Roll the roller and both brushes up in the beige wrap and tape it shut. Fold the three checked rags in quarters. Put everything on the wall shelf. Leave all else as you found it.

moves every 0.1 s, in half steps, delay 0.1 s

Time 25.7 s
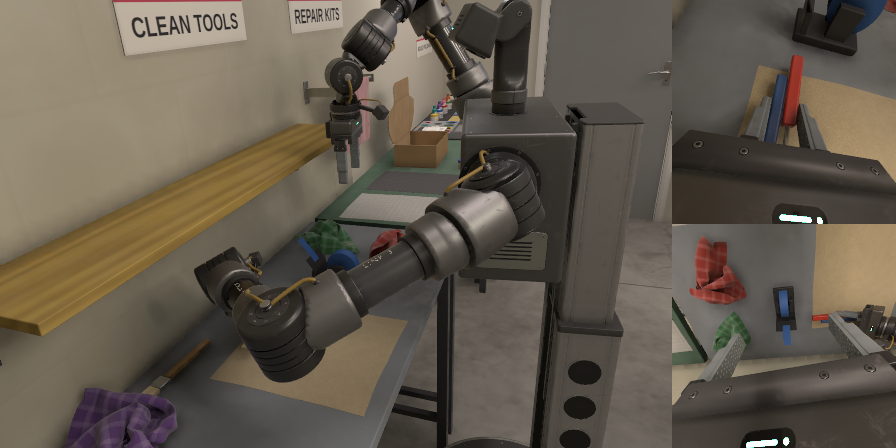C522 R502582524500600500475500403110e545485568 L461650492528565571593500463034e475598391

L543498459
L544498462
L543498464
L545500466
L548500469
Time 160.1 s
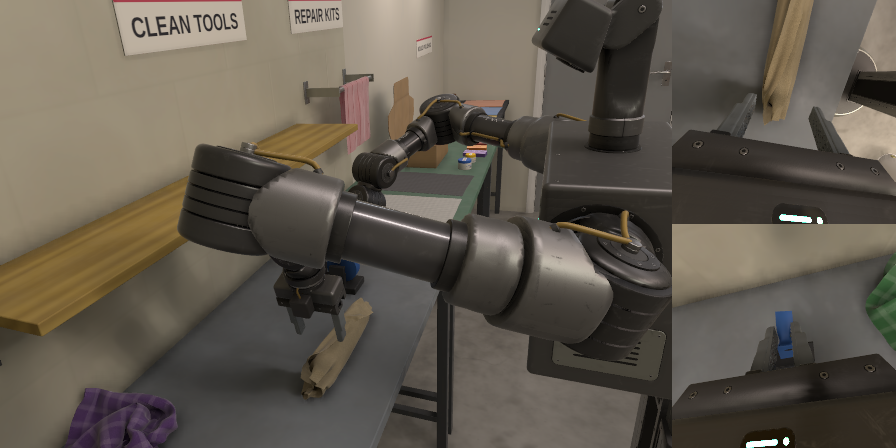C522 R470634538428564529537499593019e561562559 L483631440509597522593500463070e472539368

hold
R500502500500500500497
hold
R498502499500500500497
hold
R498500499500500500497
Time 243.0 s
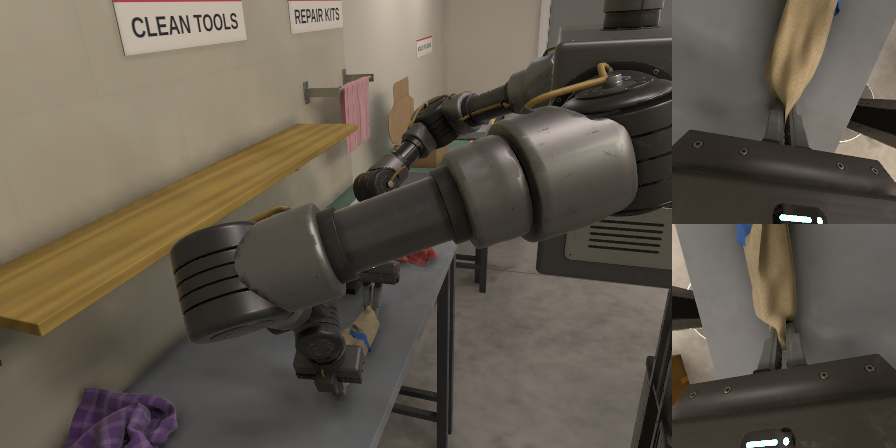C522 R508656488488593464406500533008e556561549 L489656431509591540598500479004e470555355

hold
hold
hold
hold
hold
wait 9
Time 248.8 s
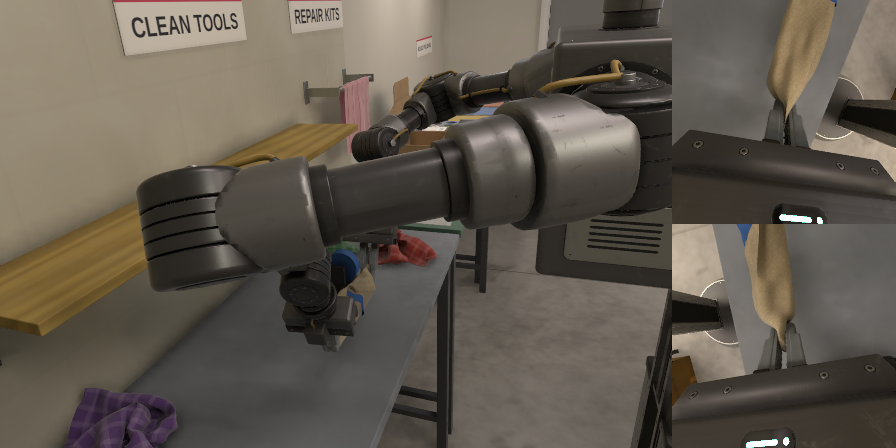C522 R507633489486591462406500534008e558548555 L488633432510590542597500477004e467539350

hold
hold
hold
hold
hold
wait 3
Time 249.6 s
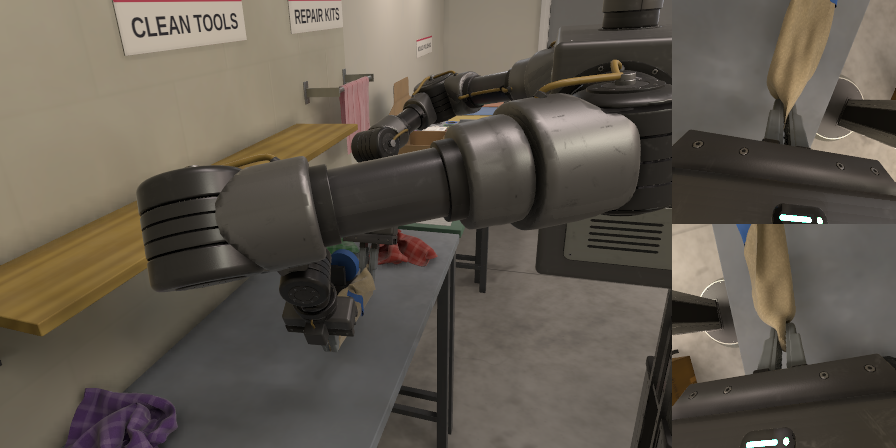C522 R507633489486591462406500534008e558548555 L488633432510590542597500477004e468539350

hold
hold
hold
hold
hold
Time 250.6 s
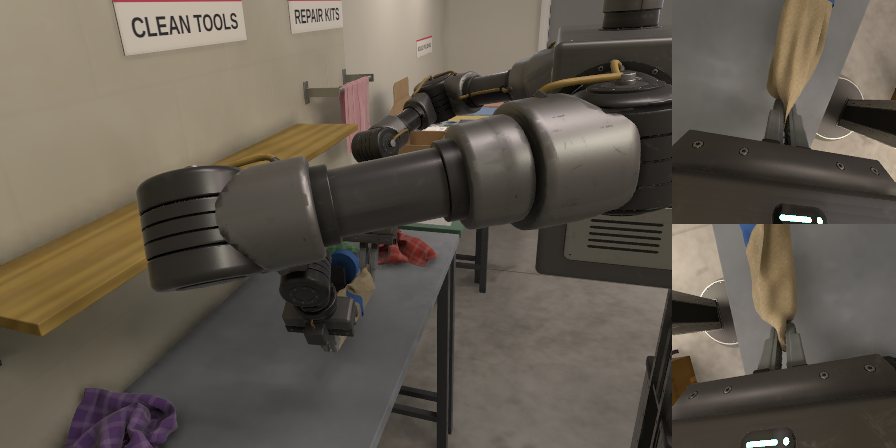C522 R507633489486591462406500534008e558548555 L488633432510590542597500477004e468539350

hold
hold
hold
hold
hold
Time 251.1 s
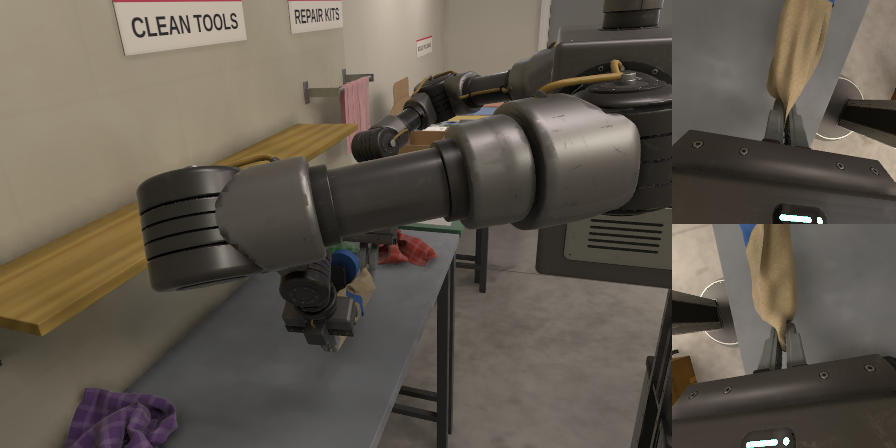C522 R507633489486591462406500534008e558548555 L488633432510590542597500477004e468539350

hold
hold
hold
hold
hold
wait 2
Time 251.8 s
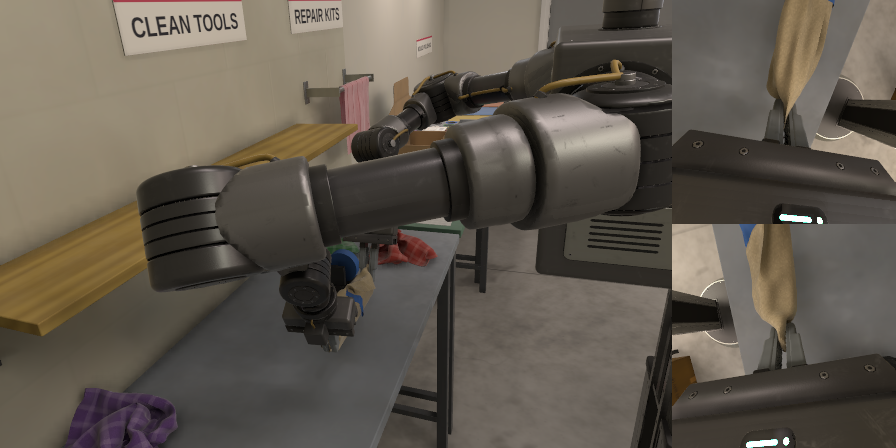C522 R507633489486591462406500534008e558548555 L488633432510590542597500477004e468539350

hold
hold
hold
hold
hold
hold
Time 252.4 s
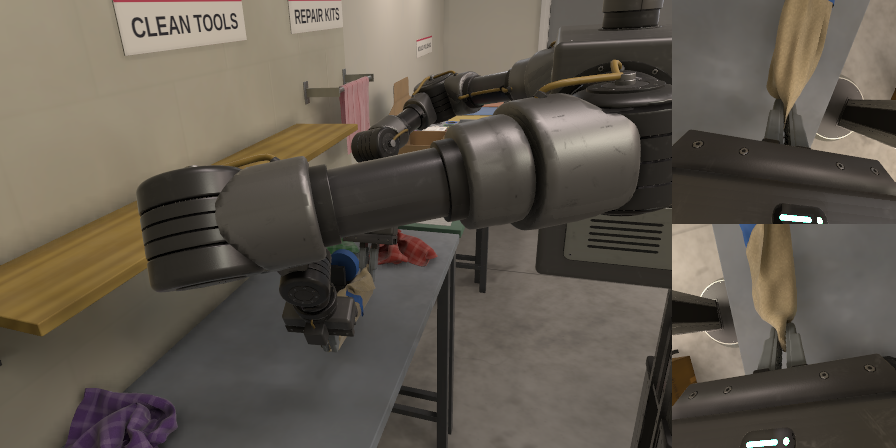C522 R507633489486591462406500534008e558548555 L488633432510590542597500477004e468539350

hold
hold
R497488501499502502500 L497488501502500501500
R495474503499502504500 L495474503504500501500e499480496
R491454503498500506500 L491456503505502504500e499466491
R488440505498500508500 L488442505506504506500e500458487
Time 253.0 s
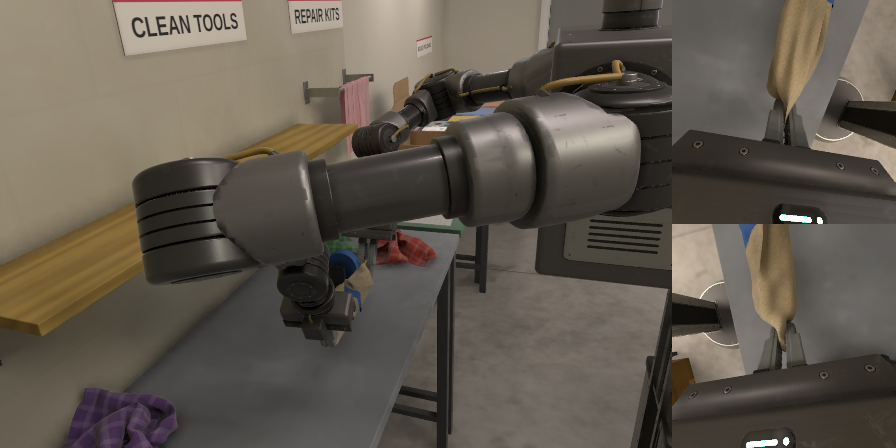C522 R505628489484591461406498534008e559545557 L487628433509589544597502477004e467535349

R487434506497502510500 L484432505506504506500
R488434505497502510500 L484434505506504506500
R488434505497500510500 L485434508506504506500
R486434504497500510500 L485434508506504506500
R485434506497502510500 L484434505506504506500
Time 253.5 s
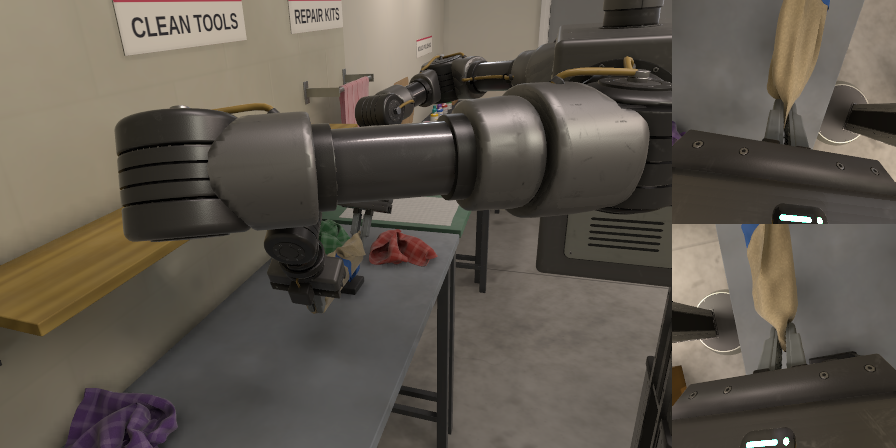C522 R502610491475588459407490536008e563536560 L482609434505587549596510474004e468524344

R485434506497502510500 L484434505508504507500
R485432506497500510500 L483434507508502507500
R485432506499500510500e512462508 L483434507506502506500
R483436507499500508500e510460508 L480434508504504506500
R481436506499500508500 L478436510504504508500e509458490
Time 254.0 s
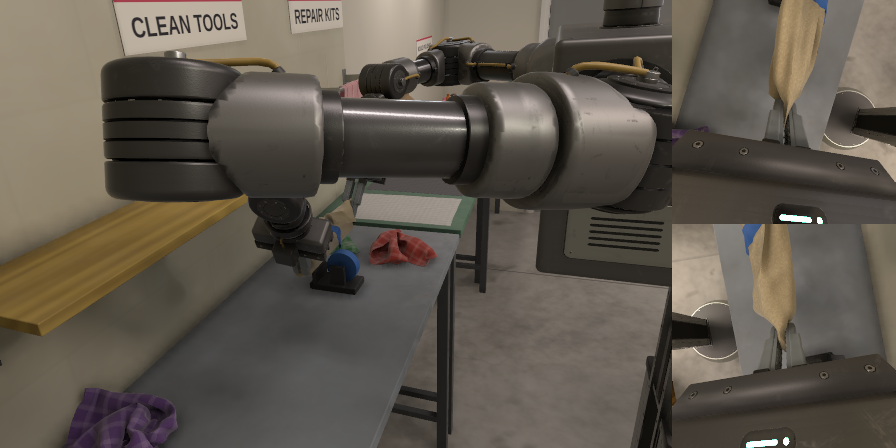C522 R498592493467584457409483537007e567527562 L477592436501584554594517472004e470514340

R479436508501502509500 L476436509506504508500e511456491
R478436510501500509500 L476436509506502508500
R478438510503500509500 L476440509504502508500
R476438509503500509500 L473438512503502509500
R473438510503500509500 L471438512503504509500
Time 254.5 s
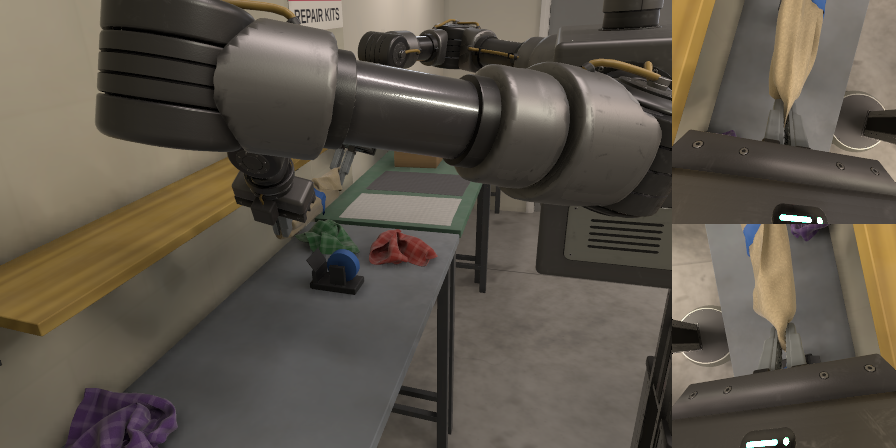C522 R492575495460582459411474537007e567518562 L471575439496582558592525470004e473504338

R473438512504500508500 L471438512503504509500
R471440512504500508500 L468440513503502509500
R467444512504500508500 L466444514503502509500
R459452516502500507500 L458452518502504507500
R453462521503500505500 L449462521501504504500
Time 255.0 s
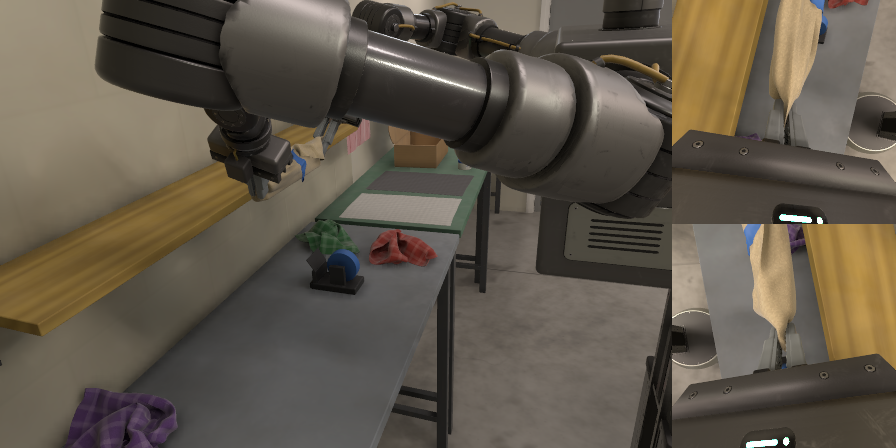C522 R483559498454580461413467536007e565510559 L461559442492580560589533468004e475497340

R446476522 L442476523501502504500e500486525
R441486525 L439486524
R441492525499500502500 L439492524502502501500
R442494523 L439494524
R442496523 L438496524501502503500
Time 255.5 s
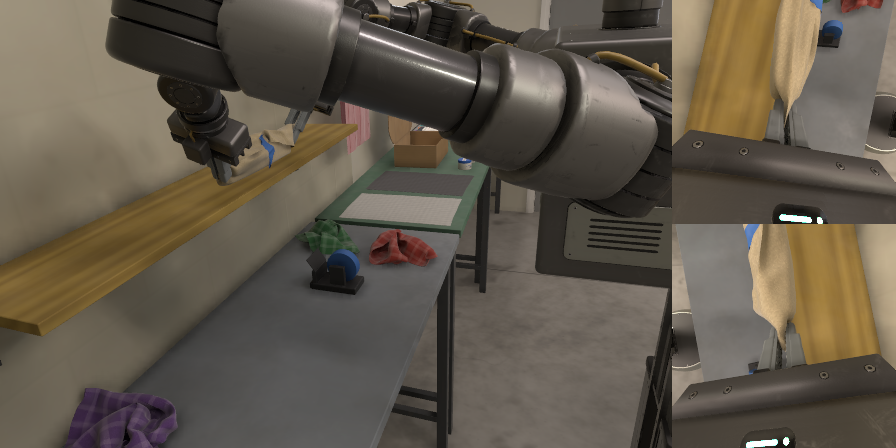C522 R467555505453580461413466535007e557507553 L445555449493579560588534466004e474496348

R441498525 L439500524
R441504525 L439504524
R441512525 L439510524500500500500
R441516525 L439516524
R444520524 L442520523
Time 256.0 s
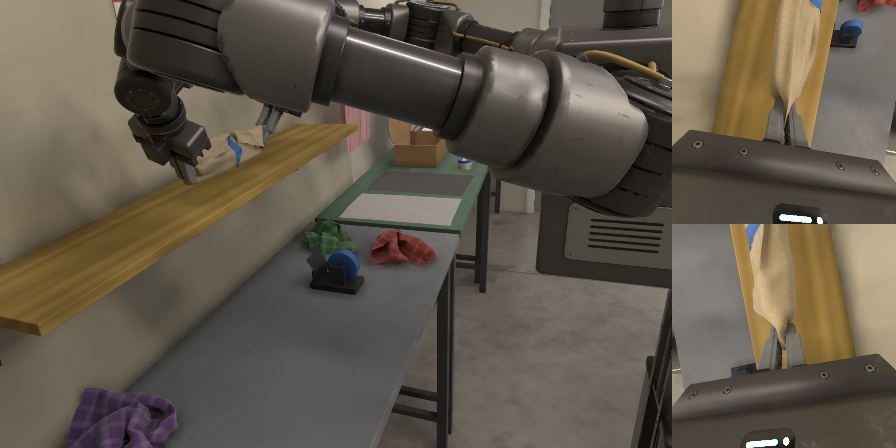C522 R451557512453580461413466535007e546507543 L428557455493580560587534465004e472499362

R451530520 L451530520
R462540515 L463540515
R478538510 L479538508
R492526504 L492528504
R500512500 L500514500
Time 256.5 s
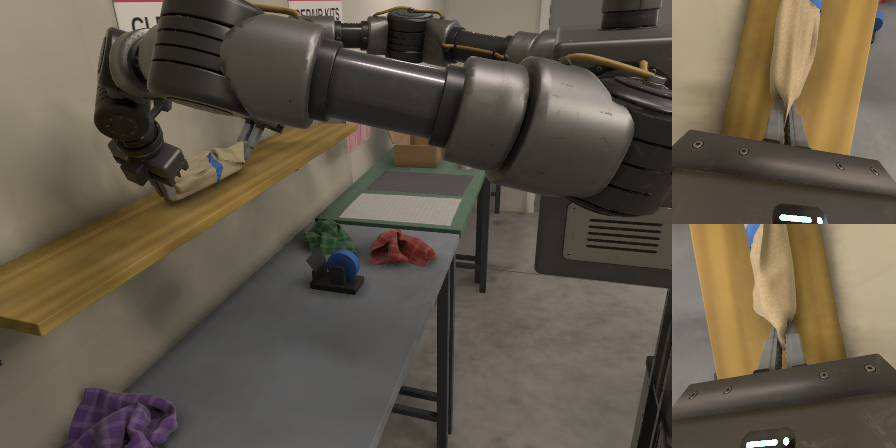C522 R442566515453580462413466535007e538511536 L419567459493580560587534465004e471505371

hold
R503498499
hold
hold
R500502500 L500500500
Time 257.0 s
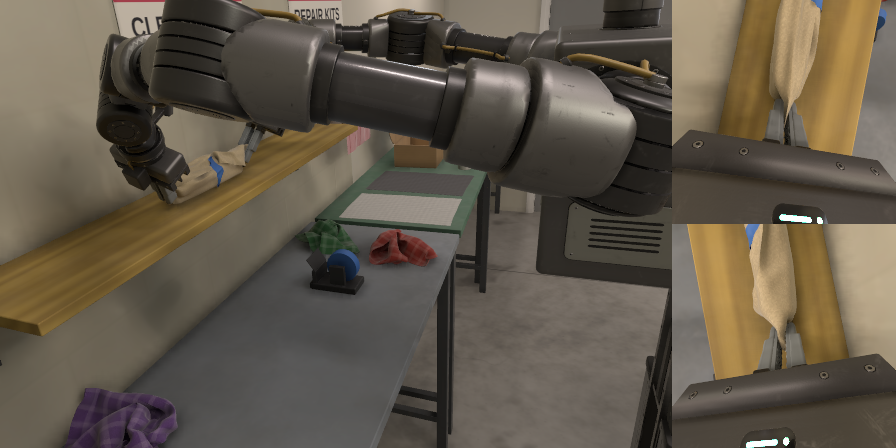C522 R442567515453580462413466535007e538512537 L420567459493579560587534466004e471506371

R500504500 L500504500
R502506501 L500506500
R502508501 L501508498
R500508500 L501510498
R500508500 L500510500
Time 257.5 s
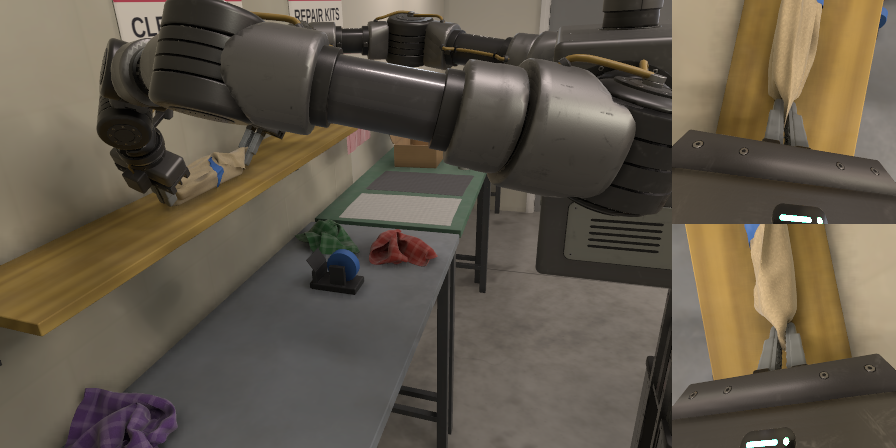C522 R442569515453580462413466535007e538513537 L420569459493579560587534466004e470507371

R500508500 L500508500
hold
hold
R500498500 L500498500
hold
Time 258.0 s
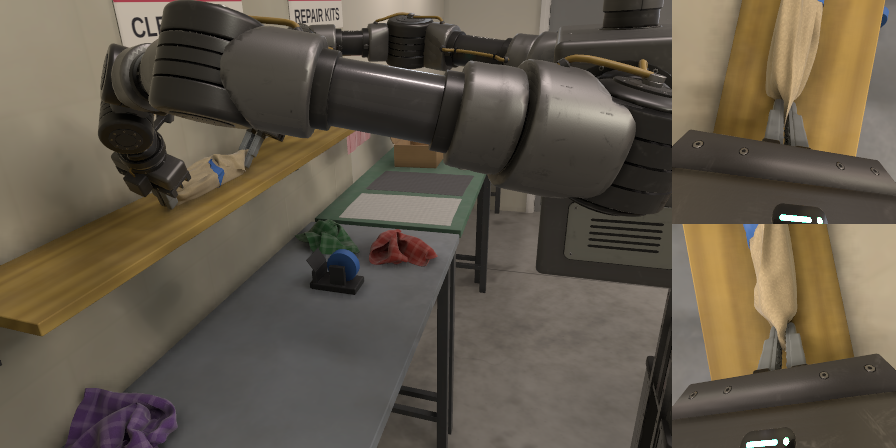C522 R442570515453580462413466535007e538514537 L420570459493579561587534466004e470507371

hold
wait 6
R501498498500500500529 L501500498500500500532
R500496500 L501498498
R502494501 L501496498
L501494498
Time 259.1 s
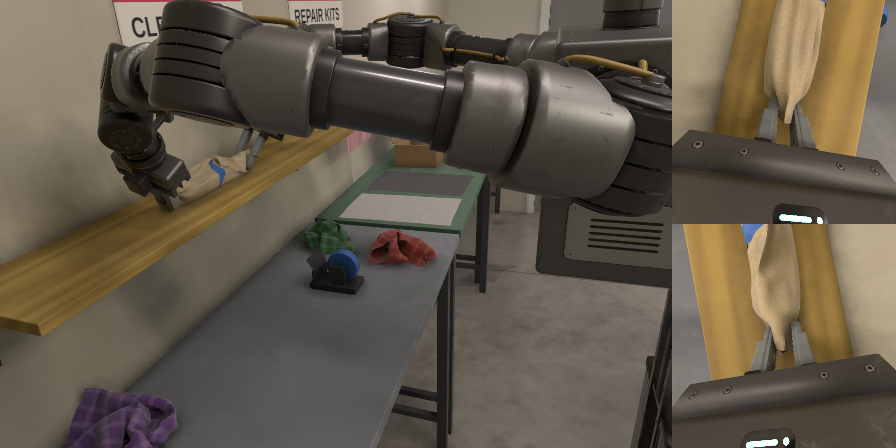C522 R442569515453579462413466535035e538513537 L420569459492579561587534466030e470507371

R502498501 L503498499
R500496500 L500496500
R500496500 L500496500
R500496500 L501496498
R503492505 L500492494500500500503
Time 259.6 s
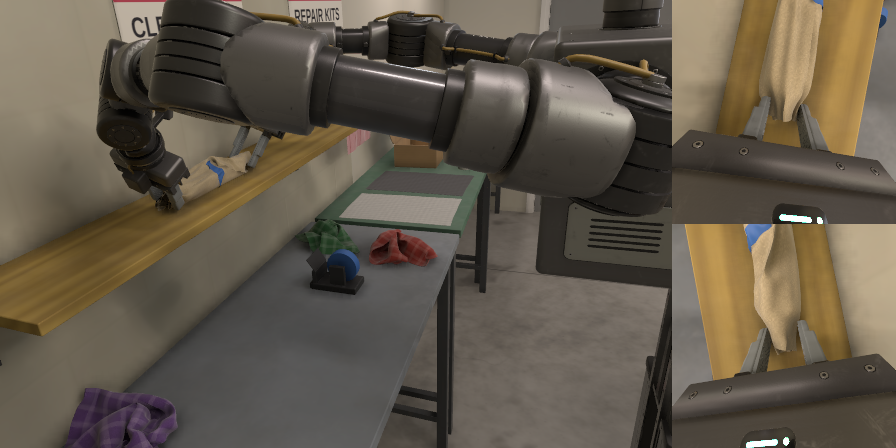C522 R442568515453580462413466535036e539513537 L420568459493579560587534466036e470506370

R508484509500500500506 L497486489500502500507
R513474517 L495476482
R517466520500500500509 L497466476498500499510
R520460515503500499500 L504458474496500501500
R523458506503500497500 L514458477496500501500
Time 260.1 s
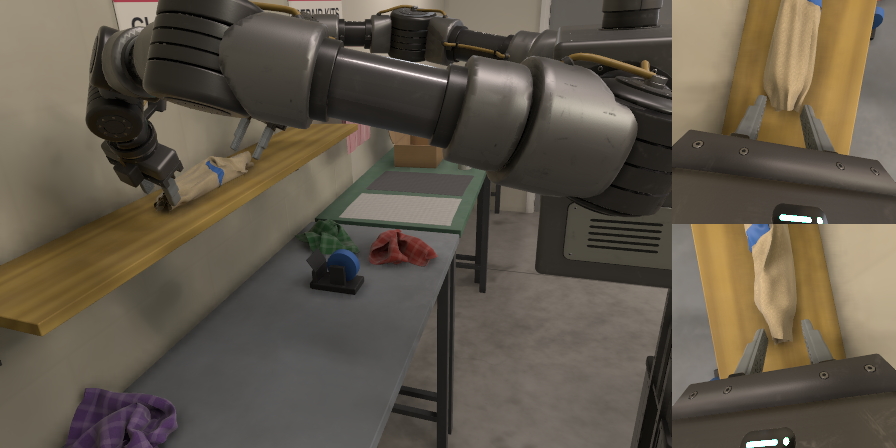C522 R445562519453580462413466535045e542508539 L419562454493580560587534465046e471501367

R526460498504502495500 L519458481496498501500
R527460496504502495504 L520460483494498498503
R525460494504502495500 L521460486494498498500
R523462493504502495500 L521462488494498500500
R518470495 L516470490494498500500
